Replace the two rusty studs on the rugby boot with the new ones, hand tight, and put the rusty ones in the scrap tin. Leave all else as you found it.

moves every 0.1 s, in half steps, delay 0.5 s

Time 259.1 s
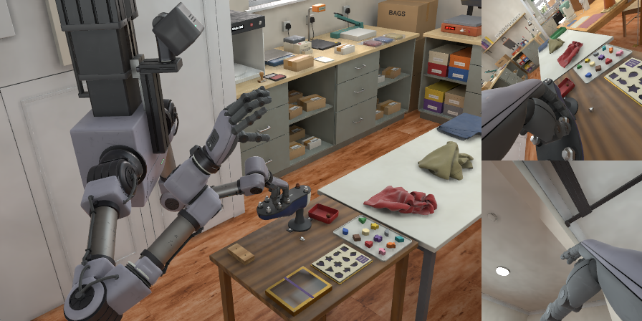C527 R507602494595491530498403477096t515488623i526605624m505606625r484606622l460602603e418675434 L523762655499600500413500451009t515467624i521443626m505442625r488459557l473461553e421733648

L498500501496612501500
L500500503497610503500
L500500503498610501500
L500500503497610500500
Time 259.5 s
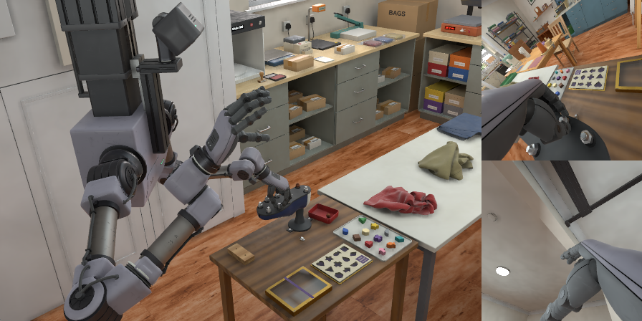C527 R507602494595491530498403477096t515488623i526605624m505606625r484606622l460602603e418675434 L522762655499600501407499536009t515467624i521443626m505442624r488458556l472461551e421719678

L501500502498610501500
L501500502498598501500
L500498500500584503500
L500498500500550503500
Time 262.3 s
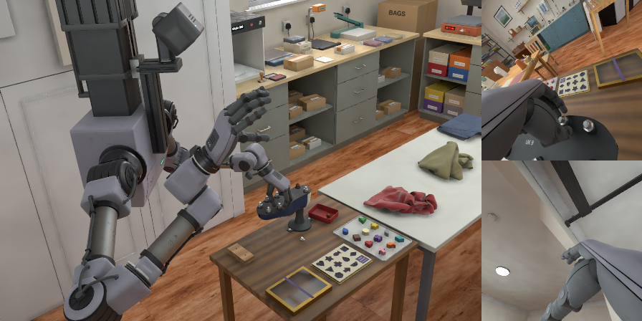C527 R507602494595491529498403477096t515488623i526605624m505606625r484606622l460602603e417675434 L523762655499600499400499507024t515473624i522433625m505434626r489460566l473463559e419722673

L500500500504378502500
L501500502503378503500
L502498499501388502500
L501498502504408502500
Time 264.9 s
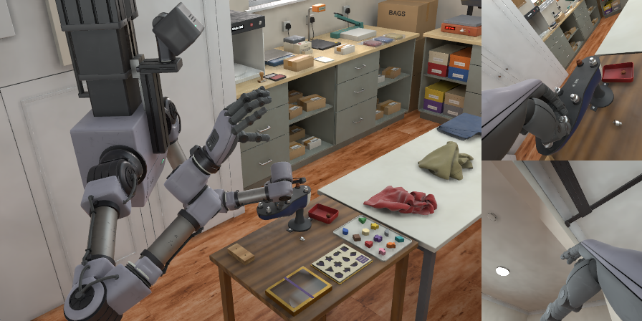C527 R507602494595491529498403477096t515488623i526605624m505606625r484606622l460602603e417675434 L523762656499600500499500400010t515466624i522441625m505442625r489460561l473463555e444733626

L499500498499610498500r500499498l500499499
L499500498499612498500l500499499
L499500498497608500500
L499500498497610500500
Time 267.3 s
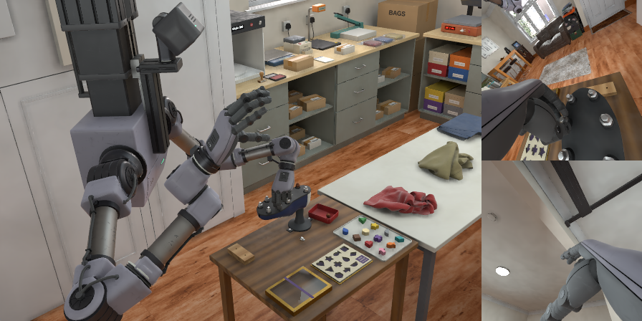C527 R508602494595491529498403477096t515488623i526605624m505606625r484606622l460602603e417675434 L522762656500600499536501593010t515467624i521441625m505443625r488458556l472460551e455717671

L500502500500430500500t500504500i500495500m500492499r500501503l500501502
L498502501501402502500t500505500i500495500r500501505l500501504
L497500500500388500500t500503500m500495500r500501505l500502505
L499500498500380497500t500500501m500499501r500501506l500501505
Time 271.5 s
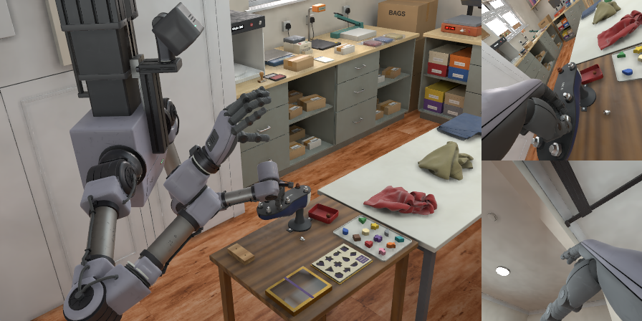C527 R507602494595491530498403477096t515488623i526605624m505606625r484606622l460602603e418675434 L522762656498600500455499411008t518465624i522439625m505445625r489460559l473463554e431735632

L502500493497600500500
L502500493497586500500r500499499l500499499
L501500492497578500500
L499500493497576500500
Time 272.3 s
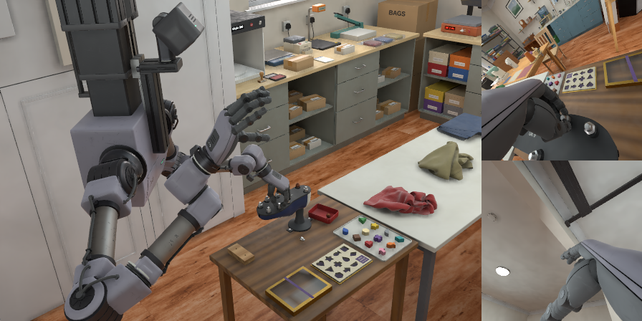C527 R508602494595491529498403477096t515488623i526605624m505606625r484606622l460602603e418675434 L522762656499600501411499545007t516465624i522439625m505446625r488457556l472460551e422717681

L497500493498572501500t499477491m500505498
L495498494498568501500
L494498492498544501500
hold
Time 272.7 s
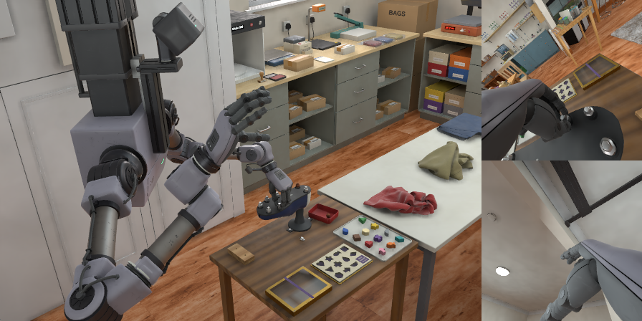C527 R508602494595491529497403477096t515488623i526605624m505606625r484606622l460602603e417675434 L523762657500600501439499579007t516465624i522439625m505446625r488457556l472460551e431712687

L492500493i499515495m500502499
hold
Lt500482494i499512496
L493500495497498503500t502494499i500504499m500501500
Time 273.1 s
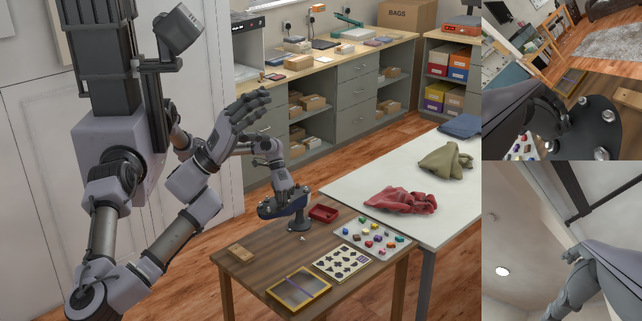C527 R508602494595491529497403477096t515488623i526605624m505606625r484606622l460602603e417675434 L523762656501600500482500598007t515465624i522438626m505447625r488457556l472460551e441714683

L495500497494496502500t502501500i500499500m500499500
L495500497493496501500
L496502498492496499500t502500500i500498500m500499500
L494502499494496499500t502500500m500499500
L494502499498492501500t502501500i500497500m500496500
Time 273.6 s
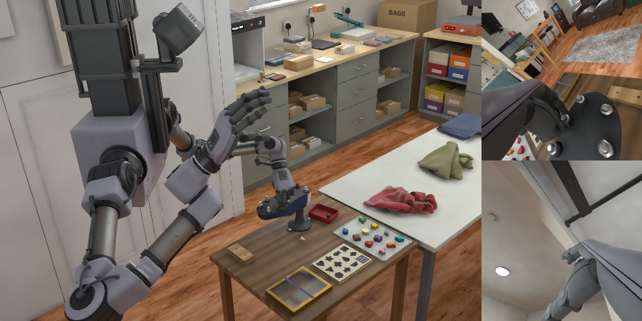C527 R508602494595491529497403477096t515488623i526605624m505606625r484606622l460602603e417675434 L523762656500600499485501599007t513465624i522438626m505448625r488457556l472460551e442714682

L496502498501470502500t502505499i501494500m500489500r500501503l500501502
L496504498501444502500t502505499m500485500r500501505l500501504
L496502501500418500500t501505499i500498500m500490500r500501505l500501504
L498500501502404499500t500501500i500501500m500497500r500501506l500501505
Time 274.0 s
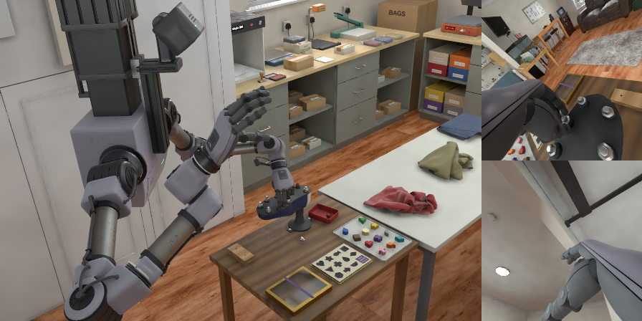C527 R508602494595491529498403477096t515488623i526605624m505606625r484606622l460602603e417675434 L523762656501600494482506598012t514469625i522436626m505446625r488457556l472460551e441712684

L499500498502398499500i500503499r500501505l500501504
L499500496500396497500i500502500r500501504l500501504
L500500497500394497500i500501500
L502498499500396497500
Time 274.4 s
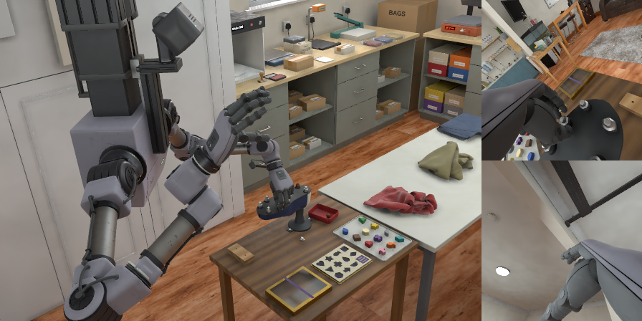C527 R508602494595491530498403477096t515488623i526605624m505606625r484606622l460602603e417675434 L522762656502600496441504581027t516474624i522431626m505432625r488458561l473461555e431710689

L502498499502406499500r500500501
L499500498502420499500
L500500500503452500500
hold
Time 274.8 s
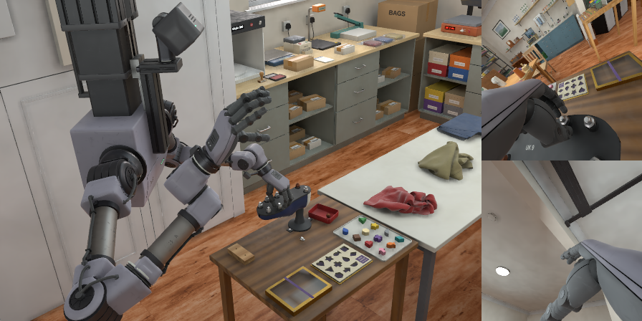C527 R507602494595491529498403477096t515488623i526605624m505606625r484606622l460602603e417675434 L522762656504600498402505521025t515473624i522434625m505433625r489460565l473462559e418719679

hold
hold
Lt500499500i500502500
Lt500496500i499505500m500504501
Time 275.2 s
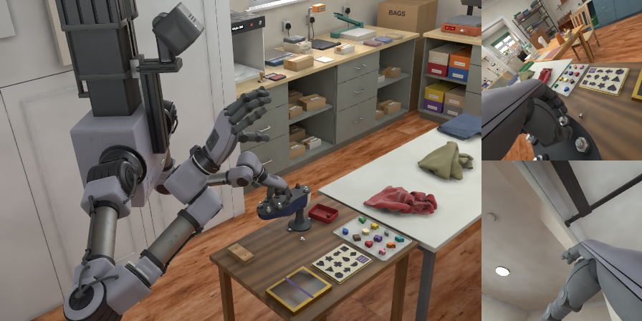C527 R507602494595491529498403477096t515488623i526605624m505606625r484606622l460602603e417675434 L522762655505600500403505476025t515473624i522434625m505433625r489460566l473462559e416731656

Li499505500
Lt499496500i499506500m500505500
Lt499496500i499506500m500506500
Lt500496500i499506500m500506500
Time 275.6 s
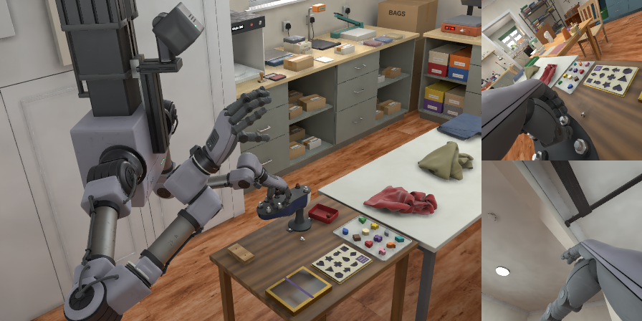C527 R507602494595491529498403477096t515488623i526605624m505606625r484606622l460602603e417675434 L523762656505600501403505475024t516473624i522435625m505433625r489460566l473462559e417731654

Lt500501500i500501499m500505500
hold
Lt502481494i499512496m500508496r500500499l500500499
Lt504464484i498521492m500516490r500500497l500500497
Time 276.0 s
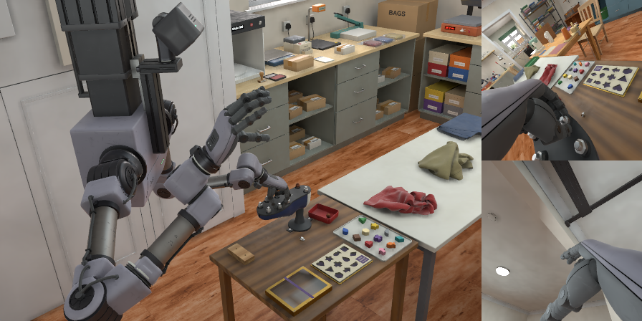C527 R507602494595491529498403477096t515488623i526605624m505606625r484606622l460602603e417675434 L523762656505600501403505475014t515469624i522440626m505439625r489460566l473462559e417731654

L499500498500504500500t504465484i498521492m500516490
L499500498500524500500m500516491r500500497
L499500496500544500500t505465483i498522491m500517491r500500497l500500498
L499500493500556500500t505461480i498524489m500519489l500500498
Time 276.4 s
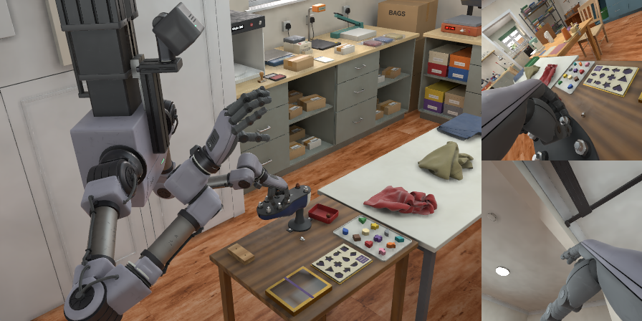C527 R508602494595491529498403477096t515488623i526605624m505606625r484606622l460602603e417675434 L523762656505600501403505475011t515469624i521441625m505443626r489460566l473462559e417731654

L497500490500558500500i498525488r500500497l500500498
L496500488497558500500l500499498
L494500487496556501500t504458476i498528486m500520488r500499497l500499498
L494500487496536501500t504456474i498529485m500521487r500499497l500499498
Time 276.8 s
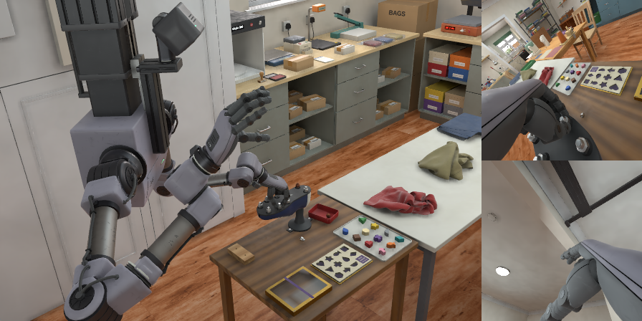C527 R508602494595491530498403477096t515488623i526605624m505606625r484606622l460602603e418675434 L523762656505600501401505490008t516466624i521442626m505444625r489460562l473462556e416729661

Lt502457474l500499498
L495500484497504500500r500499498
Lt503456473i498528486l500499499
hold
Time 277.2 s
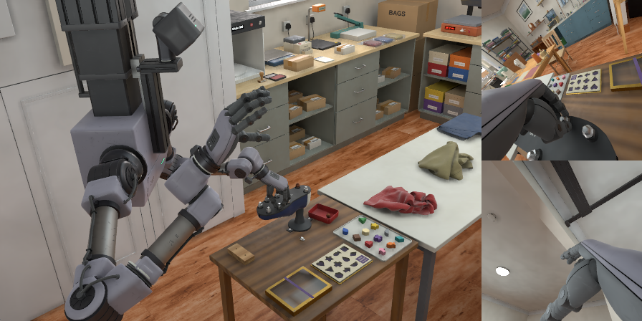C527 R508602495595491530497403477096t515488623i526605624m505606625r484606622l460602603e418675434 L522762656505600500406505533007t519465624i521441626m505445625r488459558l473461553e417720677

L495500484497504503500
L495500484497520503500
L493500485497536503500
L492500484496530501500
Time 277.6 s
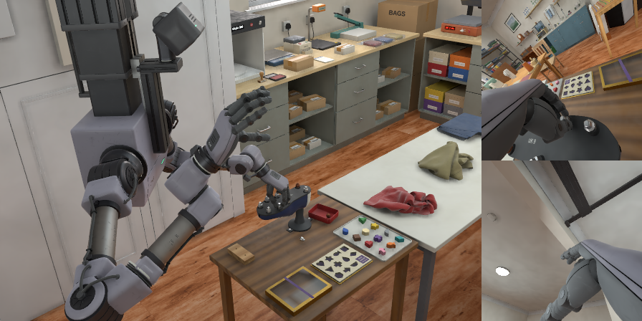C527 R508602494595491529497403477096t515488623i526605624m505606625r484606622l460602603e418675434 L522762656506600500407506536007t520465624i521441626m505445625r488458556l472460551e417718679

L492500484
hold
hold
L493500485498500507500t499476490i499515494m500510494
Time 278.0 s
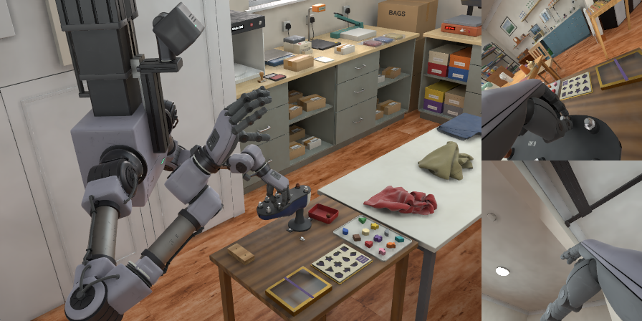C527 R508602494595491529497403477096t515488623i526605624m505606625r484606622l460602603e417675434 L523762656505600499413505550006t522464623i521441626m505446625r488458556l472460551e419715683

L496500488499498508500t499500500i500501500m500501500
L498500491500496510500t500501500i500499500m500499500
L499500493501494507500
L499500493499494506500t500500499m500498500
L499498496500496503500i500499500
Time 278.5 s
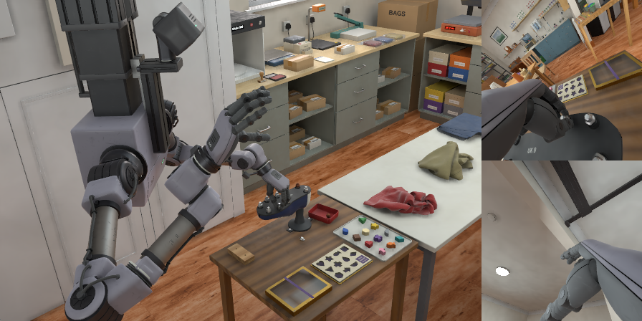C527 R508602494595491529497403477096t515488623i526605624m505606625r484606622l460602603e417675434 L523762656505600499414505551006t523464623i522440626m505446625r488458556l472460551e420714684

L499488498t499503500i500495500m500496499r500500501
L500476500500500500500t496508500i501493499m500490499r500501505l500501504
L510466515500498500500t494511501i501491499m500486499r500502506l501502505
L525462537500496500500t495507501i501494499m500491500r500502506l501502506
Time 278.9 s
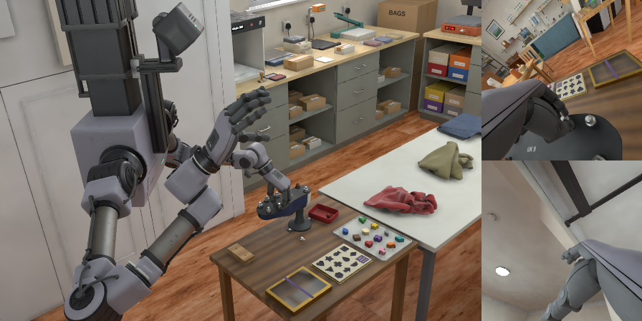C527 R507602494595491529498403477096t515488623i526605624m505606625r484606622l460602603e417675434 L523762655500600500412500548011t523467624i522439627m505443626r488458556l472460551e422716682

L542470561501490502500t496503501r500501505l500501504
L553484581503486503500t498500500m500500501r500500504l500500503
L555494590501484502500
L553494591500484500500i500501500l500500501
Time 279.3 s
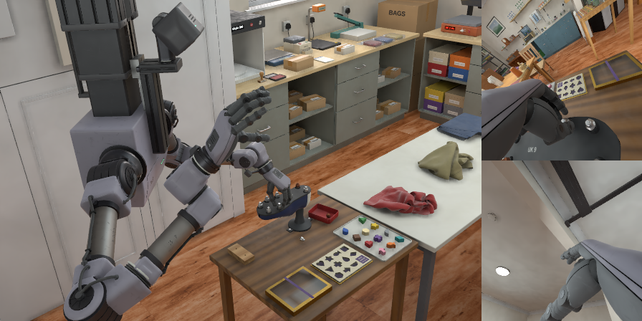C527 R507602494595491529498403477096t515488623i526605624m505606625r484606622l460602603e417675434 L523759655500600500412500548022t520472624i522434626m505436625r488459559l473461553e423713686

L545494584500484500500t499500500
L539492577502486499500
L530490566500488497500
L522490552500490497500
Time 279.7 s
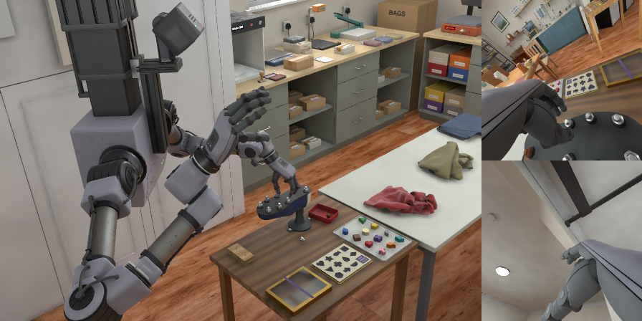C527 R508602494595491529498403477096t515488623i526605624m505606625r484606622l460602603e417675434 L533754671499600501408499540032t516476624i523429625m505430625r489460565l473462559e431705693

L516494536500492500500
L512496524500494500500
hold
L501500504502500499500
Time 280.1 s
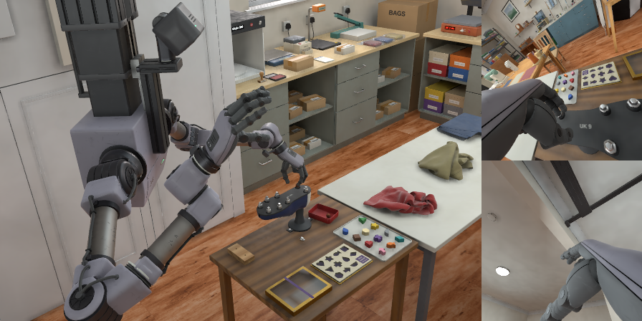C527 R508602494595491529498403477096t515488623i526605624m505606625r484606622l460602603e417675434 L541752688499600500405499530031t515477624i523430625m505430625r489460566l473462559e438702695

hold
hold
hold
hold
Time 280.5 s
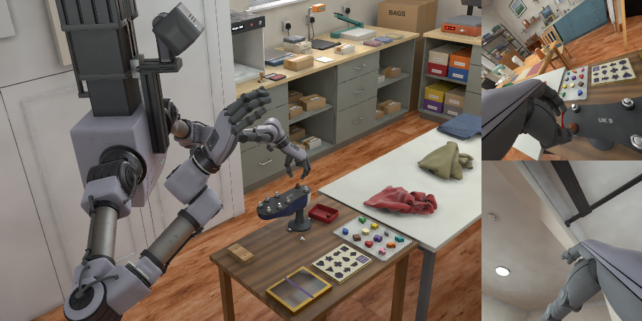C527 R508602494595491529498403477096t515488623i526605624m505606625r484606622l460602603e417675434 L544751693499600500403500526031t515477624i523430625m505430625r489460566l473462559e440701695

hold
L499516498498478494500t500497500i500502500m500503500
L499532498498454488500t501491498i500504499m500505498l500500499
L497544497498440491500t500499500i500501500m500501500l500500501
L500544497499436496500t500497500i500502500m500502500l500501500
L503538497502442499500t501487497i499507499m500507498r500500498l500500498
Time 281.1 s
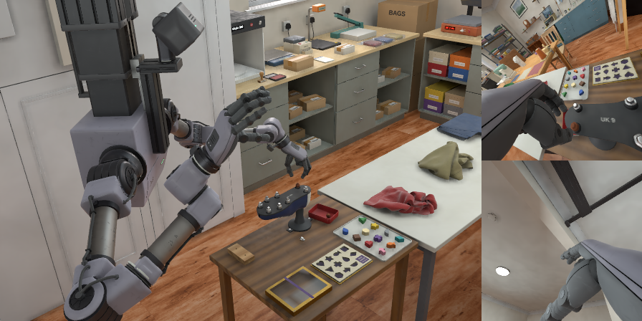C527 R507602494595491529498403477096t515488623i526605624m505606625r484606622l460602603e417675434 L544751693500600500404500526031t515477624i523430625m505430625r489460566l473462559e440701695

L502526499503458500500t500499500i500501500m500501500r500500501l500500499
L501514502501476502500t500505501i500498501m500498501r500500501l500500501
L501506502500492500500t499510502
Li500498500l500500501
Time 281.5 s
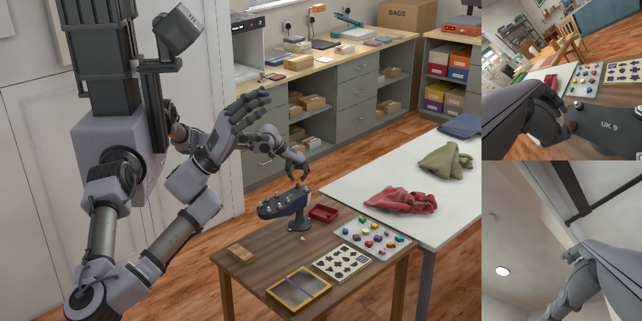C527 R507602494595491529498403477096t515488623i526605624m505606625r484606622l460602603e417675434 L544757693505600500400505494024t515472624i522433625m505433625r489460566l473462559e435711687

Lt500502500m500499500
Lt500497500i500503500m500502500
Lt500494500i500504500m500505500
Lt500495500i500505500m500505500
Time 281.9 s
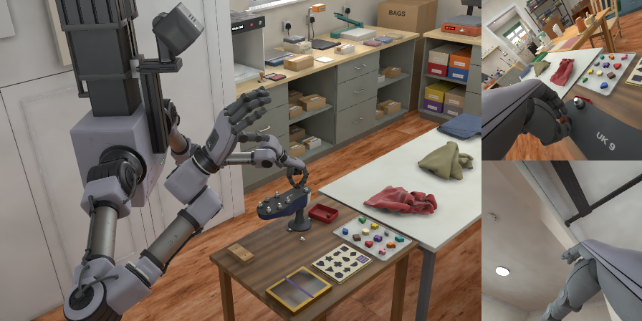C527 R507602494595491529498403477096t515488623i526605624m505606625r484606622l460602603e417675434 L544762693505600501405505469022t515471624i522434625m505434625r489460566l473463559e437717680

Lt500495500i499505500m500505500
Lt500496500i500505500m500505500
Lt500496500i500505500m500505500
Lt500501500i499506500m500501500
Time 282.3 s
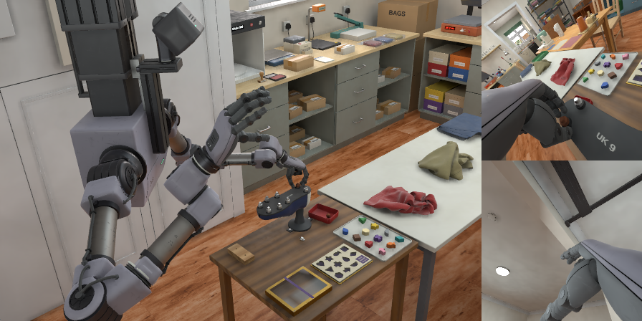C527 R507602494595491529498403477096t515488623i526605624m505606625r484606622l460602603e417675434 L544762693505600501405505469019t515471624i522436625m505436626r489460566l473463560e437717680

Lt502483494i499509497m500508496r500500499l500500499
Lt504465483i499516492m500517490r500500497l500500497
Lt505462481i499518491m500518490
L498500501500496500500t504467484i499515493m500516491r500500497l500500497
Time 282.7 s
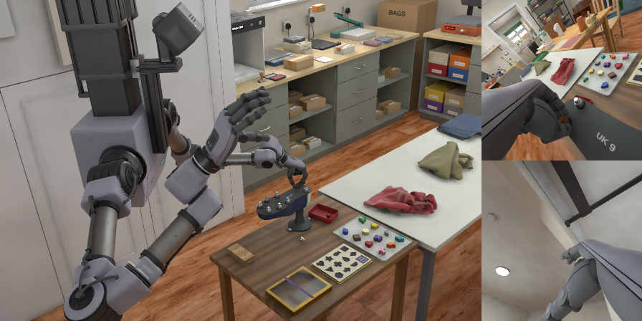C527 R508602494595491529498403477096t515488623i526605624m505606625r484606622l460602603e417675434 L544762693505600501405505470012t515468625i522441626m505440626r489460566l473463560e437717680

L498500504500480500500m500517491r500500497l500500498
L498500507500464500500t504468485l500500498
L496500508501454502500t505466483i499516493m500519490r500500497l500500498
L495500509501450502500t507462479i498519491m500520488l500499498
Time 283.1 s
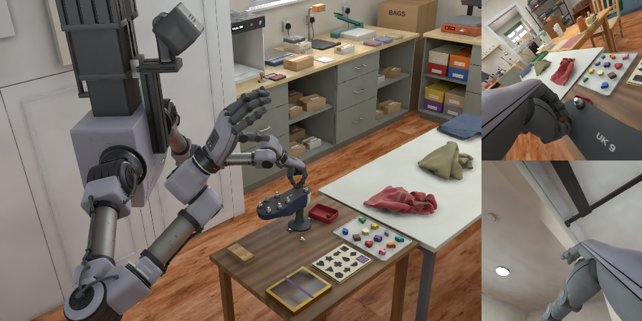C527 R507602494595491529498403477096t515488623i526605624m505606625r484606622l460602603e417675434 L544762693505600501405505470008t515465624i521443625m505441625r489460564l473463557e437717680

L493500511501448502500t509459476i498521490m500523487r500499497l500499498
L492500509501446502500t510457474i498522489m500524486r500499497l500499498
L492500509503444503500l500499498
L492500509503440503500r500499498
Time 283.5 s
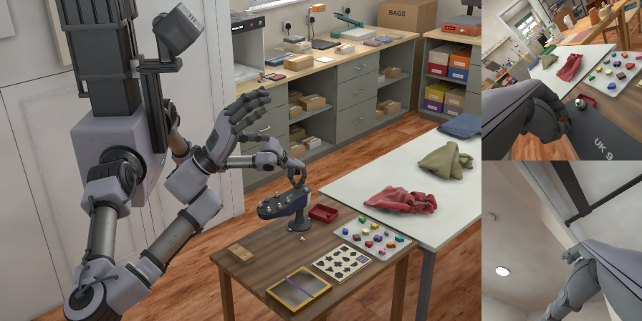C527 R507602494595491529497403477096t515488623i526605624m505606625r484606622l460602603e417675434 L544762693505600502413505451008t513465623i521442625m505441625r489460560l473463555e438720675

L492500506503436503500
L492500506501434502500
L494500505500430503500t512458474r500499500l500499499
L497500505500422503500
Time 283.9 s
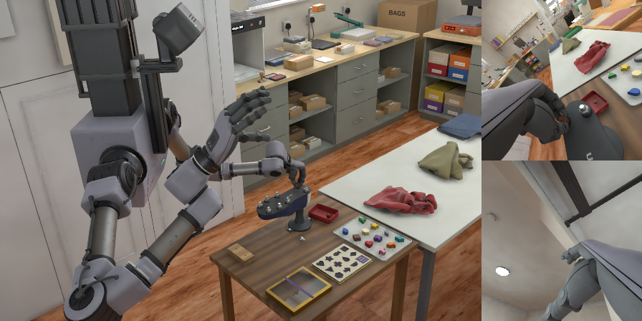C527 R508602494595491529497403477096t515488623i526605624m505606625r484606622l460602603e417675434 L544762693504600503437505422008t511464623i521443625m505440625r488459557l473461552e445724665

L497500505500416503500
L497500503501420502500
L497500503501446502500
hold
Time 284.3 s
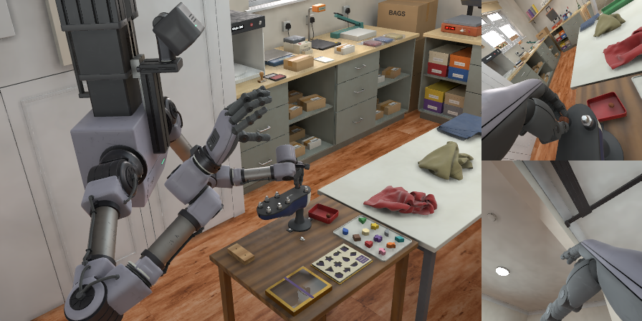C527 R508602494595491529497403477096t515488623i526605624m505606625r484606622l460602603e417675434 L545762693502600505478505403008t513465623i521442625m505441625r488458556l472461551e456725655

hold
L496500501500498503500
hold
Lt505458474i498523488m500522486
